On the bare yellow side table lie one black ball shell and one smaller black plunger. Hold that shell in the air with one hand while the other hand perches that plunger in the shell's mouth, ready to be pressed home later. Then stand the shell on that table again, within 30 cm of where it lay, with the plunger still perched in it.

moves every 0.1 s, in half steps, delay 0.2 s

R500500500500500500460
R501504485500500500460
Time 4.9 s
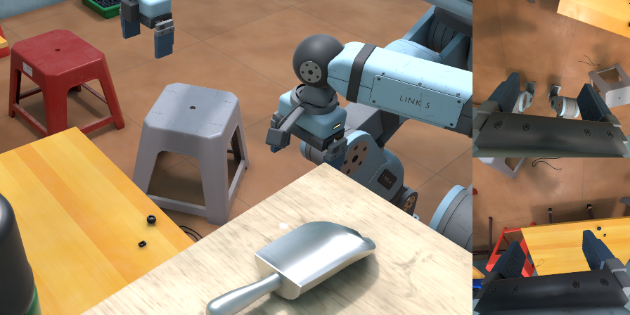C538 R464655532500600500570500429094e491620628 L537657446500600500430500571094e629609407

R502512461500500500460
R502524434500500500472
R500532412
R498538402
R497540400
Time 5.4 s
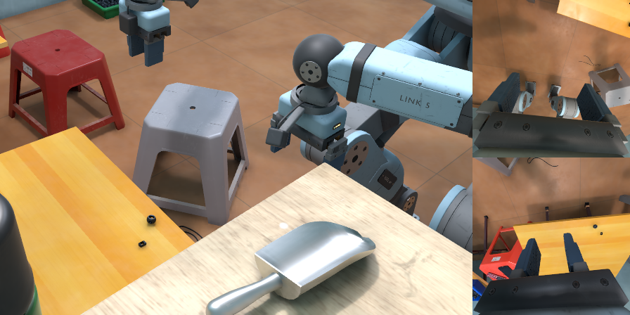C538 R464658524500600500570500429040e490624620 L537657446500600500430500571094e629609407

R494542401
R490544401
R489544402e514520397
R489544402
R489546402
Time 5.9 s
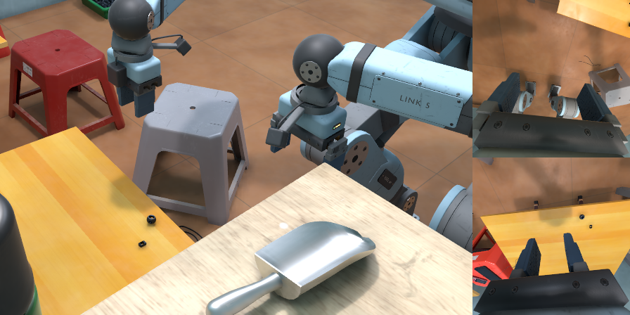C538 R463669497501600500570500429040e490631592 L537657446500600500430500571094e629609407

R489546402
R489542407
R489536416
R492530433
R495522453
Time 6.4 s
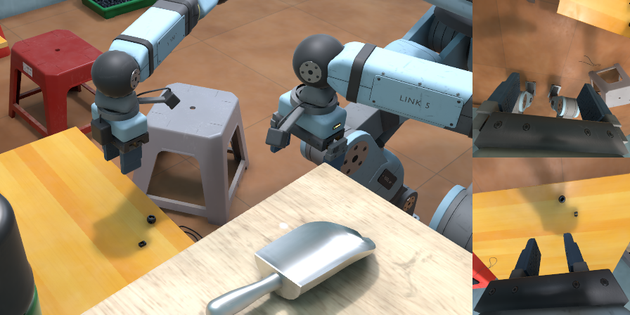C538 R459683468501600501570500429040e496631563 L537658446500600500430500571094e629609407

R498512472
R498504490
hold
hold
hold
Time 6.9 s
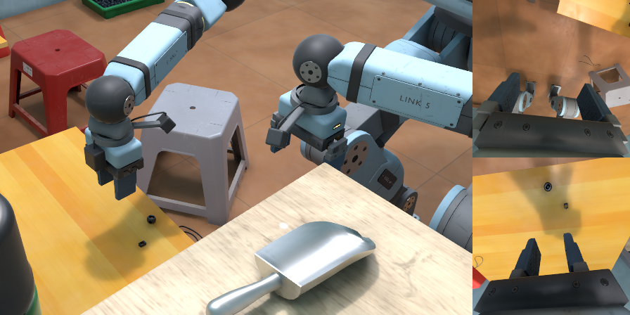C538 R459687459500600500570500429040e500628549 L537657446500600500430500571094e629609407

R500506500e503510499 L500506500
R500518500e504524497 L500518500e500518500
R500536500e503536499 L500534500e500534500
R500548500e501542498 L500546500e500544500
R500554500e504544497 L500554500e501548503
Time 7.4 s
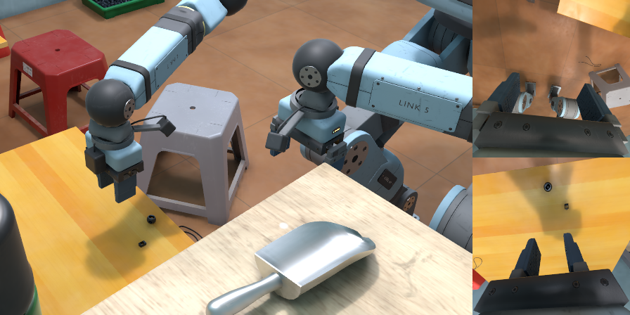C538 R459689459500600500570500429040e501631549 L537660446500600500430500571094e629611407

R500544500e501540498 L500546500e500542500
R500538500e500538500 L500538500e500538500
R500536500e500538500 L500536500e500538500
R500534500e499538502 L500534500e500536500
R500520500e495532504 L500520500e499528497
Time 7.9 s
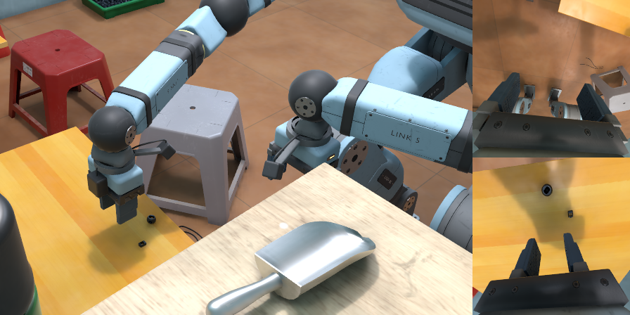C538 R459702459500600500570500429040e501642548 L537673446500600500430500571094e629623407

hold
hold
L500500500
hold
hold
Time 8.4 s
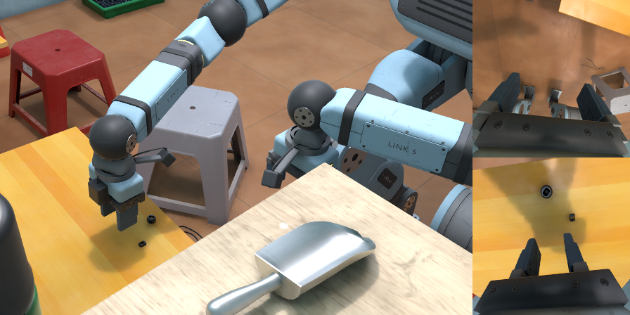C538 R459705459500600500570500429040e501648549 L537676446500600500430500571094e629629407

R510510489500500500484
R519522476
R528530467
R530532464
R523530473
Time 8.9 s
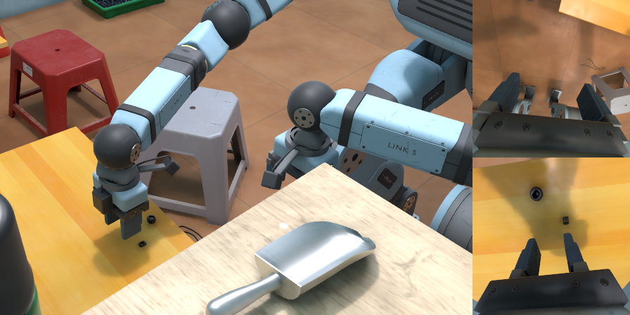C538 R461709455500600500570500429030e503648546 L537677446500600500430500571094e629629407

R512524486
R505514496
L500500500
R500500500
hold
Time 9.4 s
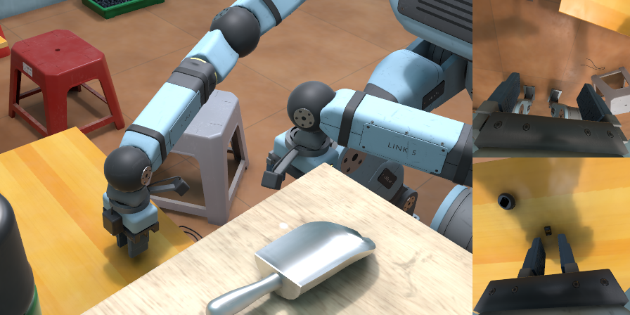C538 R466715450500600500570500429024e508649539 L537677446500600500430500571094e629629407

hold
R502506501500498500500
R501512503
R501514503
R500510500
R500508500
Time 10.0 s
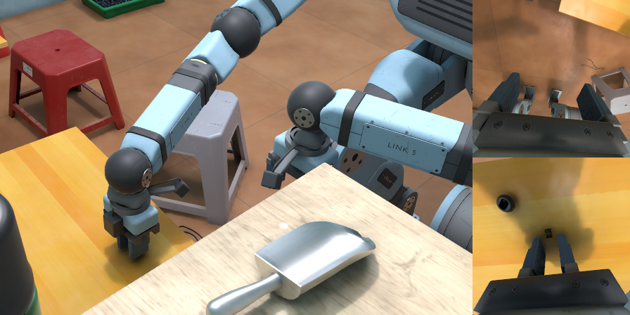C538 R466716451500600500571500429024e508649539 L537677446500600500430500571094e629629407

R500506500
R499506502
R500508500
hold
hold
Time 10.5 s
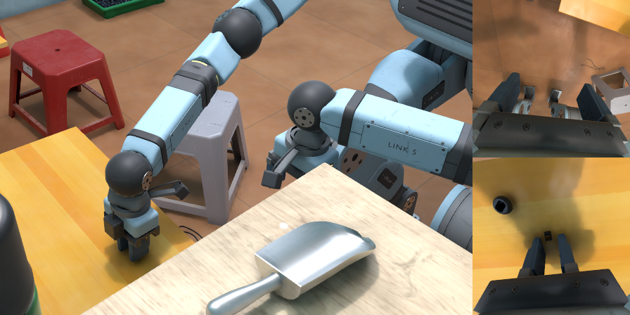C538 R466718451500600500571500429024e509649538 L537677446500600500430500571094e629629407

R501502503500500500497
R501498503
R501496503500498500497
hold
R500500500500500500497
hold
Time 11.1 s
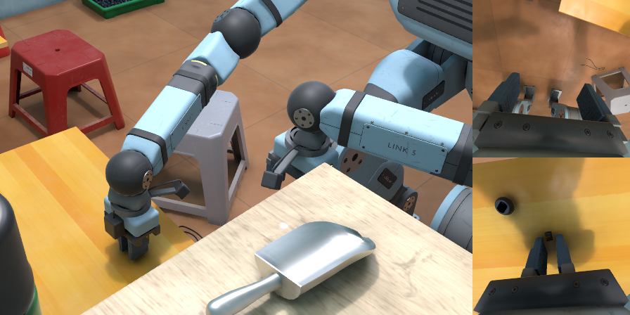C538 R466717451500600500571500430018e508650539 L537677446500600500430500571094e629629407

R501500498500500500497
hold
R500500500500500500497
hold
hold
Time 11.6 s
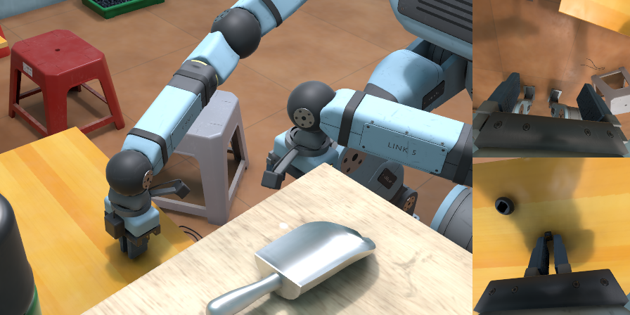C538 R466718451500600500571500430012e508649539 L537677446500600500430500571094e629629407

hold
R505486503500500500497 L496504507504508513497
R510474507499502497500 L493508514510516530500
R520464513495514488500 L489512521514524543500
R530460520490528475500 L486514527517528556497
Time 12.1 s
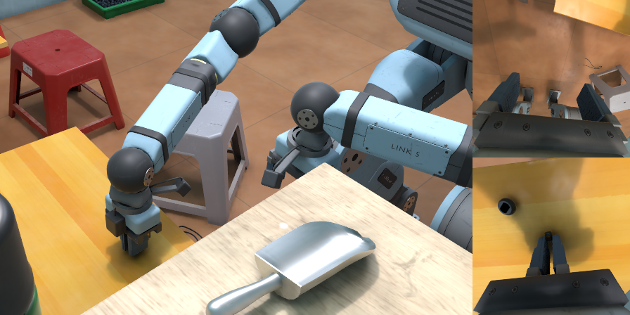C538 R467715451500600500571500430009e507650540 L536677448493600503433493574094e630630406

R542460528490536463500e492534556 L485512529514530561500
R549464532491542455500 L485512529511530562497
R555470537493544452500 L485510529508528564500e566552502
R558474541495544448500 L487510529506524568497e563552508
R564478542500542446500 L488508528504522567500e558556514
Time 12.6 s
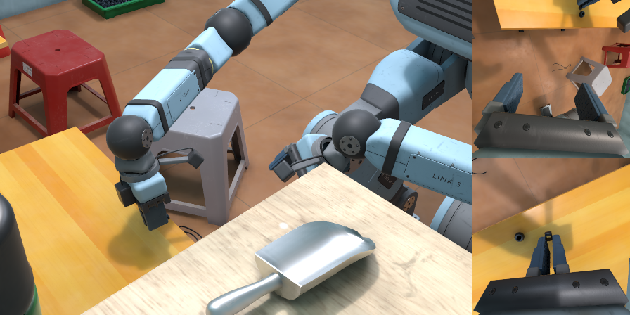C538 R477705458528595488543476413009e504657554 L532680455447581522469457585085e647642404

R567480541503540445500 L489508526501520568497e550556521
R569484542506538445500 L491508527499516569500e543554526
R569486542509536442500 L493506528496512570497e530550529
R570488538512532441500 L494506526495508572500
R570490534515528440500 L494506526495504572497
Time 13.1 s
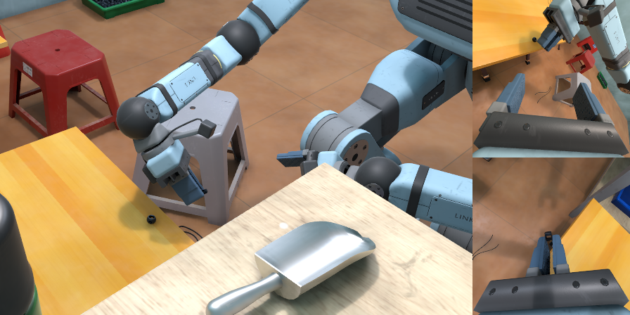C538 R493699468559576473497468405009e510671571 L529682462416540536513450586079e661656408

R569490528516524438500 L494506526496500570500
R565492522517522439500 L496508525495498567497
R558494514518518442500e556538513 L499510524495496549500
R550496508518512446500e555532503 L498510521498496530497
R535496502514506460500 L496508516499498515500
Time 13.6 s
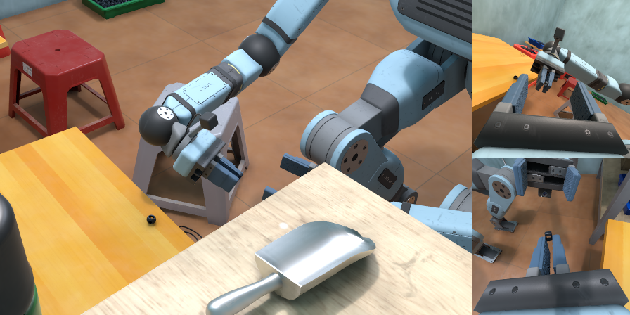C538 R513696477585536461459498409009e523684581 L528684469410478538543477587070e663671420

R522498500509504473500 L496508512500500504497
R512498499505502485500 L485502512
L473500513500500500497
L473498513
L479498510501500498497
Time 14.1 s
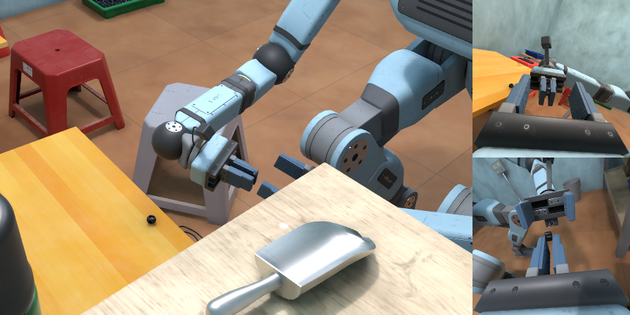C538 R520695478590515459457519412009e532689582 L525685473412470537544481588061e659676426

L486500506
L491498504500500500497
hold
L500500500500500500497
hold
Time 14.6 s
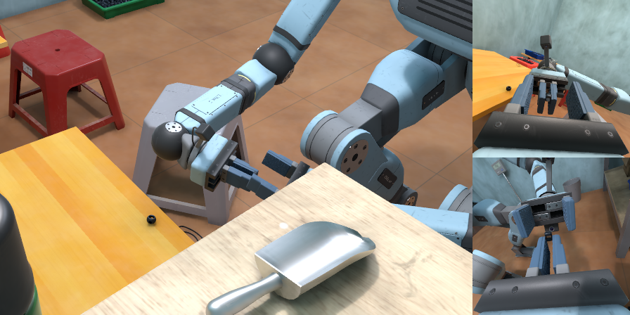C538 R520695478590515459457519412009e532689581 L521685476412470537544481588055e654676429

L500502500500500500497
hold
L500500500500500500497
hold
L500500500500500500497
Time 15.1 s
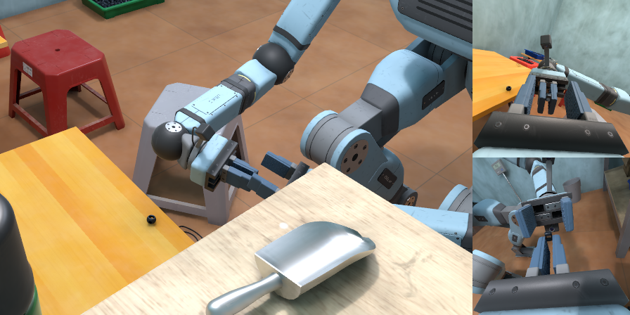C538 R520695478590515459457519412009e532689581 L521685476412470537544481588049e654676429

hold
L500500500500500500497
hold
L500500500500500500497
hold
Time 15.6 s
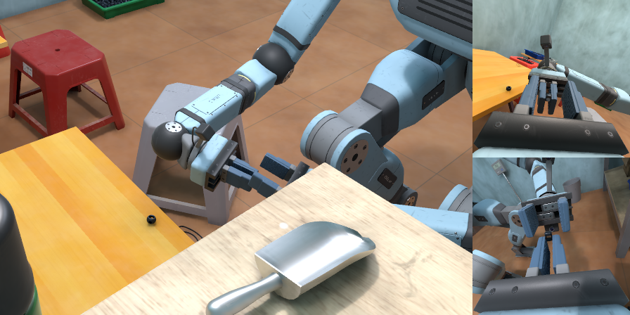C538 R520695478590515459457519412009e532689581 L521685476412470537544481588040e654676429

L500500500500500500497
hold
L500500500500500500497
hold
L500500500500500500497
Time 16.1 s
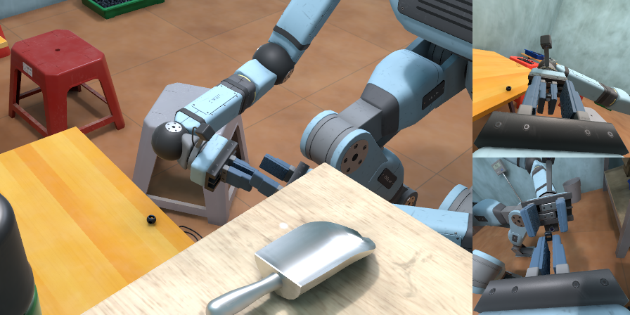C538 R520695478590515459457519412009e532689581 L521685476412470537544481588031e654676429

hold
L500500500500500500497
hold
L501502498500500500497
hold
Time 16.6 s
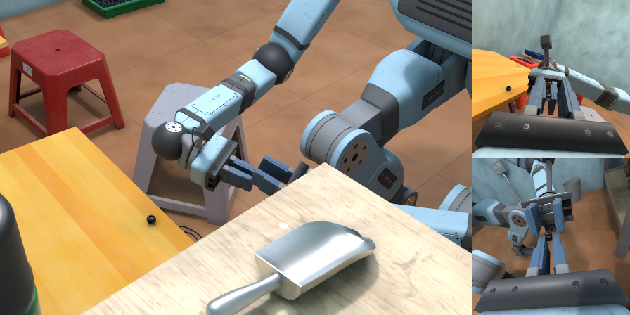C538 R520695478590515459457519412009e532689581 L521685476412470537544481588025e654676429

L500502500500500500497
hold
L500500500500500500497
hold
L500500500500500500497
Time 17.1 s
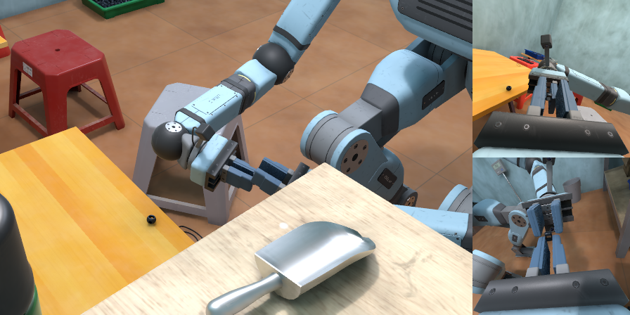C538 R520695478590515459457519412009e532689581 L521685475412470537544481588019e654676429

hold
L500500500500500500497
hold
L500500500500500500497
hold
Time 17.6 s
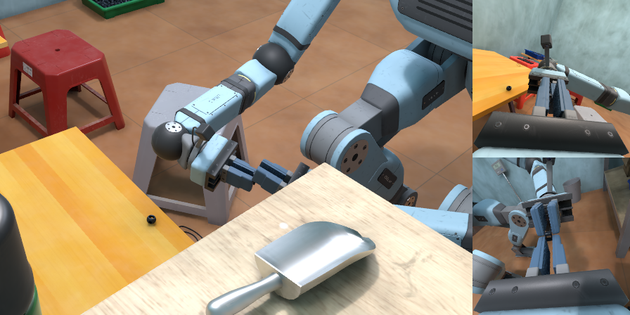C538 R520695478590515459457519412009e532689581 L521685475412470537544481588010e654676429

R500500500500500500531
hold
hold
hold
hold
hold
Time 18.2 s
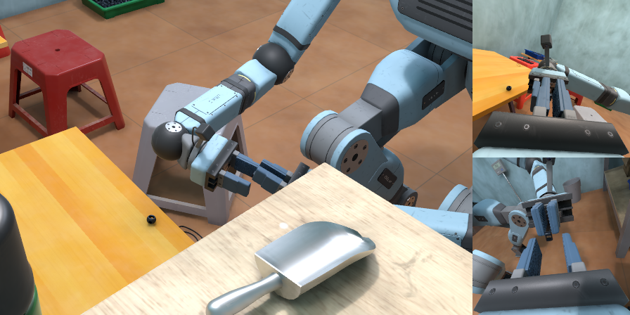C538 R520695478590515459457519412040e532689581 L521685475412470537544481588009e654676429

hold
R480498503 L496502503
R455496509 L490504506
R436496506514502507500 L484506510
R433498499535502515500 L483506511
R436500494550504521500 L484504510498498499500
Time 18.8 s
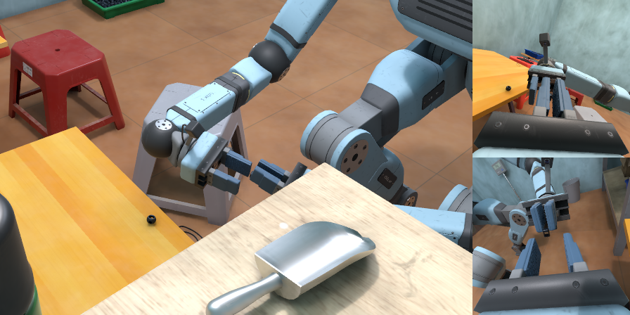C538 R514695479590517459456520412040e530688581 L519686476412470537544481588009e653676429

R440504490556506526500e442454477 L487506507496494498500
R445504485559510530500 L487506507495494497500
R445504481558516532500 L486506506493494496500
R445506481555520533500 L486504506492492498500
R447508480554522534500 L487506507492492498500
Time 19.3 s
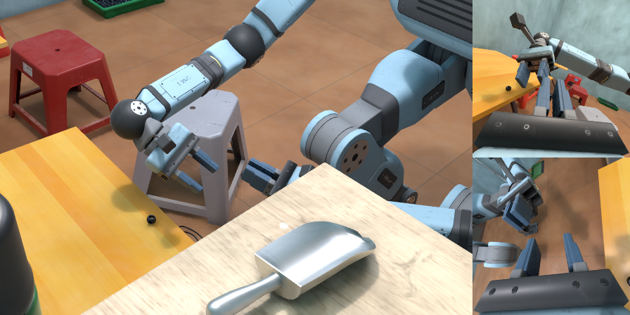C538 R498695477581550470446546430040e514676576 L516687479411472535541483590009e650678433

R450510479552524535500 L487506507493492496500
R453512478548526538500e480460456 L485506508493494496500
R455514477544530541500e487466455 L486506506492494498500
R457514478542532541500e490468457 L487508507492492498500
R461518480538532544500 L487506509493492496500
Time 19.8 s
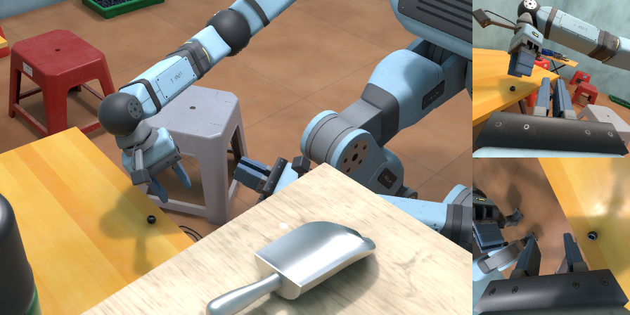C538 R484698471554583490418549471040e504663565 L512689480408476531534489593009e649682439

R466520483535534547500 L486504506493494496500
R471522487528532546500 L487506507492494498500
R478522491524528541500 L487506507492494498500
R483528494515520528500 L488506505493494496500
R489534495505508512500 L488506505493494496500
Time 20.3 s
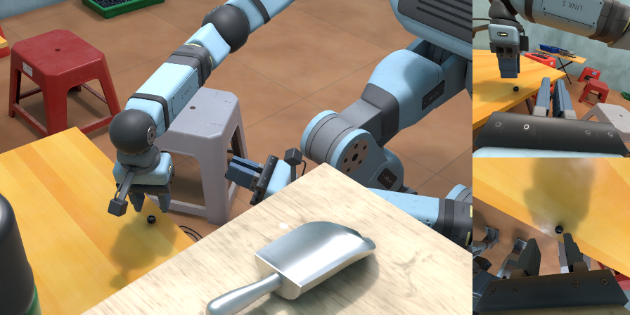C538 R473704466512598513402510516040e503655554 L508691483405481526528496596009e648685446

R494526499 L490506506495496497500
hold
hold
hold
R502518501500498500497
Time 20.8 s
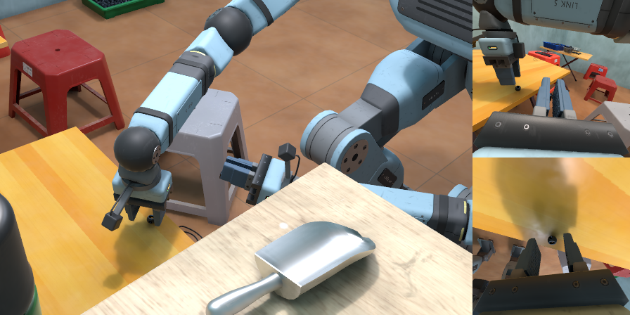C538 R471709465504598517402500522040e504654550 L505692484404484524524500597009e646687450

R502530501500496500500
R500532500500496500500
R500524500499498502497
R500518500
R500510500500500500497
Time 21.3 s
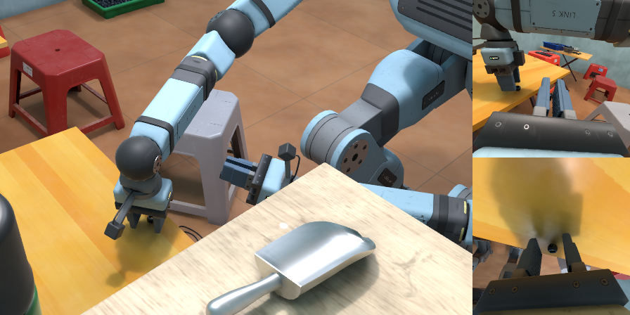C538 R471715465504598517402500520034e505655550 L505692484404484524524500597009e647687450

R500506500
R500506500500500500497
R500506500
R500506500500500500497
hold
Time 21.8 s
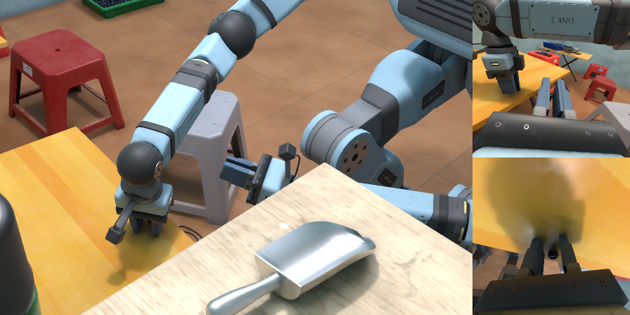C538 R471717465503598517402500520028e506656549 L505692484404484524524500597009e647687450

hold
R499504502
R499502502
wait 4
R498502504
hold
hold
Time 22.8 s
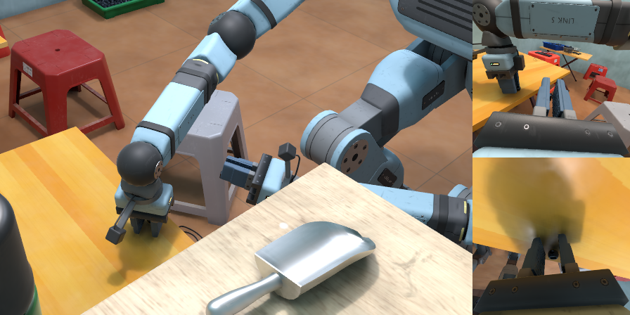C538 R471717465503598517402500520025e506656549 L505692484404484524524500597009e646687450

hold
R500502500500500500497
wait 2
R500502500500500500497
hold
R500502500500500500497
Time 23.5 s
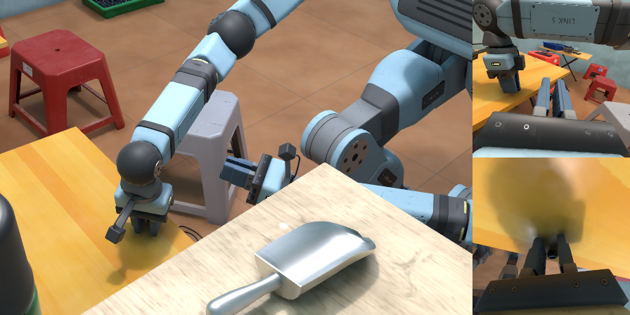C538 R471717466503599517402500520022e506656550 L505692484404484524524500597009e646687450

hold
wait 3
R500502500500500500507
hold
hold
hold
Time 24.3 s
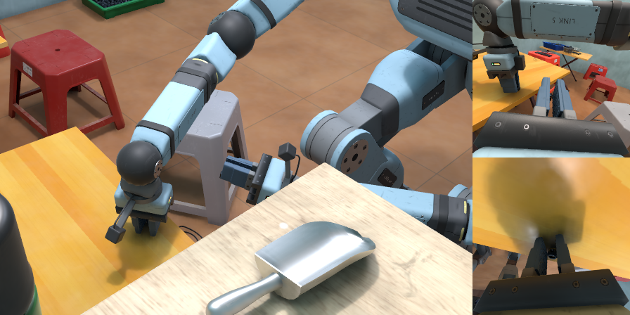C538 R471717466503599517402500520018e506656550 L505692484404484524524500597009e647687450

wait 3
R500500500
hold
hold
R501500498
hold
R502500496
R501500498
hold
hold
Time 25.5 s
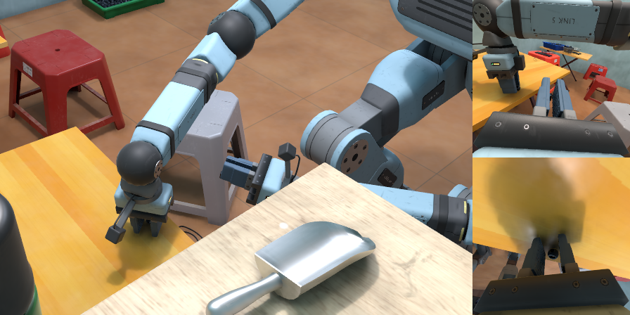C538 R471717465503599517402500520025e506656549 L505692484404484524524500597009e647687450

R500500500500500500497
R500500500500500500496
hold
hold
R500500500500500500497
hold
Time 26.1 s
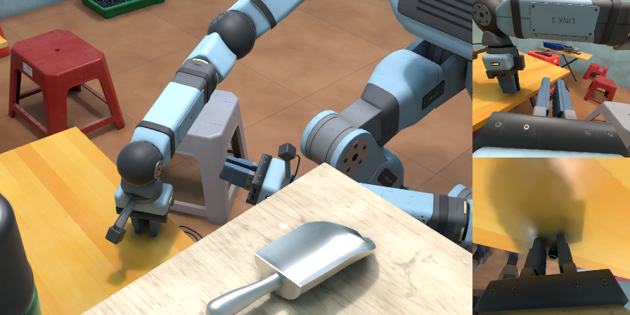C538 R471717465503599517402500520021e506656549 L505692484404484524524500597009e647687450

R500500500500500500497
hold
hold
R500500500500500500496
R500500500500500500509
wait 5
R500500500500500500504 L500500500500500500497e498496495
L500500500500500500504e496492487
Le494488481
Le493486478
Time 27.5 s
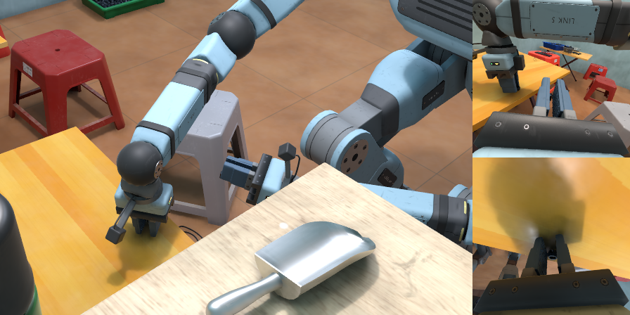C538 R471717465503599517402500520018e506656549 L505692484404484524524500597009e646687450

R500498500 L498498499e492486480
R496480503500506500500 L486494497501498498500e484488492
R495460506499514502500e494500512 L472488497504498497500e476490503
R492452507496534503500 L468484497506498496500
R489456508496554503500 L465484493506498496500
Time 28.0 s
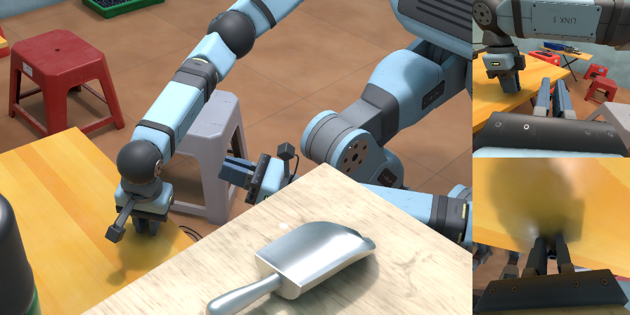C538 R471715466504599517402500522017e505656550 L504691483404484523523499597009e644683446

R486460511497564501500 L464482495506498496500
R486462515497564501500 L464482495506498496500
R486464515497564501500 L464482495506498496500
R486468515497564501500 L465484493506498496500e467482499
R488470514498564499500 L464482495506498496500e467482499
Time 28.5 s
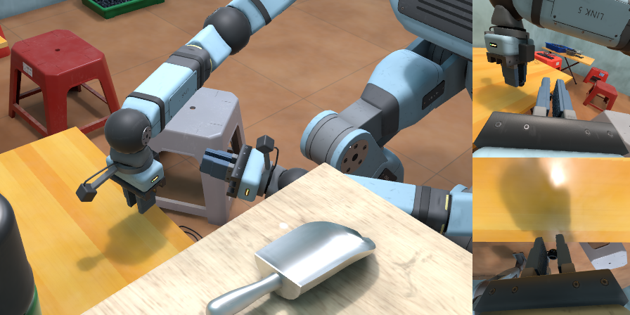C538 R468704468508599511420499560018e503656555 L495687482403486521522493597009e635681448

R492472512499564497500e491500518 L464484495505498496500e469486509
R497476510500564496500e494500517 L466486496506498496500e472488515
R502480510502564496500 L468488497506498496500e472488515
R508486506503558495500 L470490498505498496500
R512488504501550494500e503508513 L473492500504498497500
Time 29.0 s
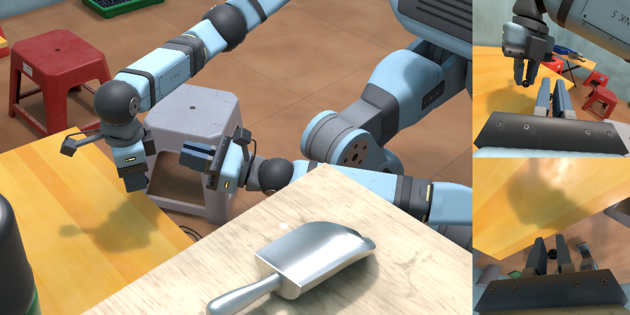C538 R465695472514599502476501597018e502658561 L485682481402488518520486597009e627676450

R515490501502536496500e497502514 L478494500
R516494499501522498500e495500511 L481496502
hold
L497500501
hold
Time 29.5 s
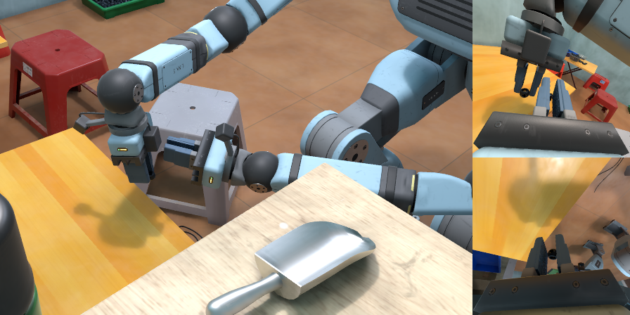C538 R468692473517599497515500599017e502660564 L478680481402489517518483597009e620673452

hold
L496494487501498498500
L489492472500498496500
L489496465499496493500
L488500462499496493500
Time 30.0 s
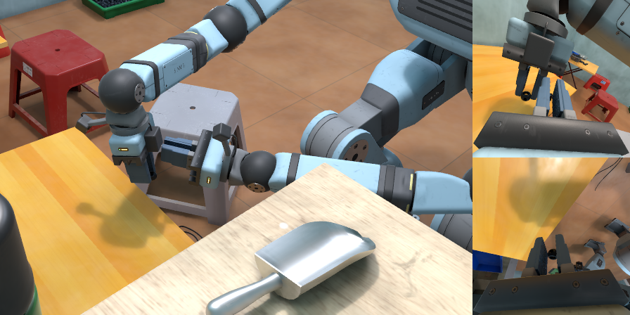C538 R468692473517598497517500598017e502660564 L476679479402490516517483597009e620672452

L487502469498496495500
L489502474
L490502484499498497500
L491502491
hold
